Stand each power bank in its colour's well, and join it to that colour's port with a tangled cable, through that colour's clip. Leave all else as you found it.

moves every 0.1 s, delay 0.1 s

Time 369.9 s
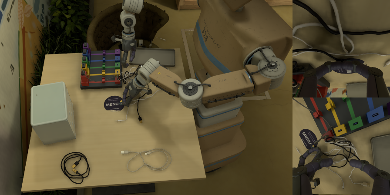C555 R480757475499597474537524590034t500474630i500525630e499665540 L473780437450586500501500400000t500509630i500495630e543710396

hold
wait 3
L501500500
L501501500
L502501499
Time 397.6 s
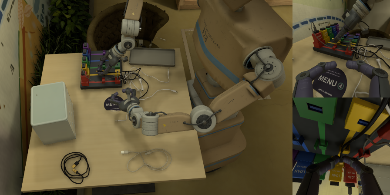C555 R442769474436575486527506404004t500489645i500510646e495685528 L469764437455531584588500547019t500518630i500483631e555726379

R500504501500508500500
hold
R500499500
hold
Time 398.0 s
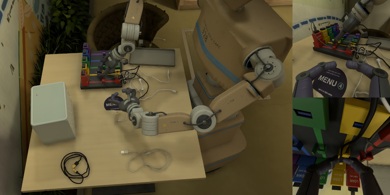C555 R441772474435575491519506402004t500489645i500509646e495687524 L469764437455531584588500547019t500518630i500483631e555726379

R500499499
R501499496
R501498494
R500498494
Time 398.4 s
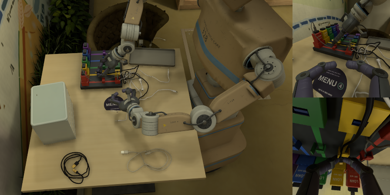C555 R441772473434575492519506402004t500489645i500509646e495687524 L469764437455531584588500547019t500518630i500483631e555726379

R499499495
R498499496
R498498498
hold
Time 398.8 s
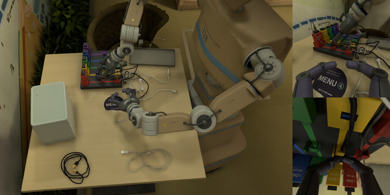C555 R440772471434575492519506402004t500489645i500509646e496688521 L469764437455531584588500547019t500518630i500483631e555726379

hold
hold
R501497500498503501500
R501495500497506503500
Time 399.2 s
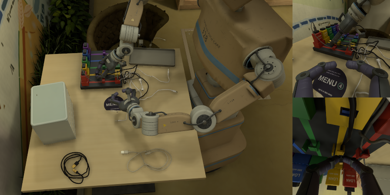C555 R439772471434575492519506402004t500489645i500509646e496688521 L469764437455531584588500547019t500518630i500483631e555726379

R501492501496508505500
R500488500495509506500
R499484500495507508500
R499481500497504510500
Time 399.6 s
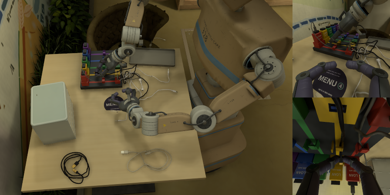C555 R439769471430571494510502400004t500489645i500509646e496689520 L469764437455531584588500547019t500518630i500483631e555726379

R498477500498502513500
R497475500499501516500
R497472499499500516500e503495491
R497471499499500515500
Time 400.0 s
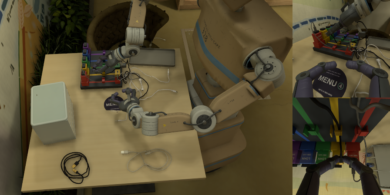C555 R437759471417555496504499400004t500489645i500509646e497688518 L469764437455531584588500547019t500518630i500483631e555726379

R495469499499500512500
R494468499499500508500
R493468500499501505500
R494471500500501504500
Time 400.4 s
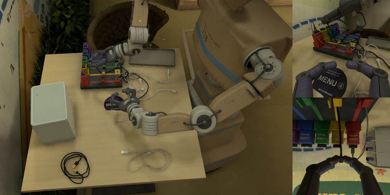C555 R434746470409540495505498400004t500489645i500509646e497684517 L469764437455531584588500547019t500518630i500483631e555726379

R496478500500500503500
R498485500500500502500e503491500
R499492500
hold
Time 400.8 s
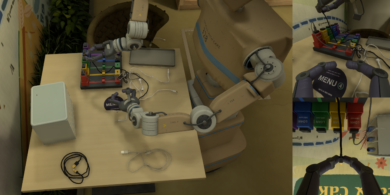C555 R432737470407536495505498400004t500489645i500509646e498679517 L469764437455531584588500547019t500518630i500483631e555726379

hold
hold
hold
hold
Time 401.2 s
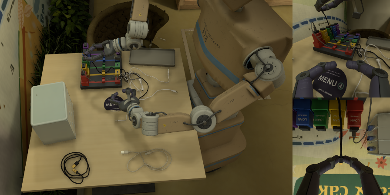C555 R431736470407536495505498400004t500489645i500509646e498678517 L469764437455531584588500547019t500518630i500483631e555726379

R501495500
R500491500
R499487499498500500500
R498486498494502500500
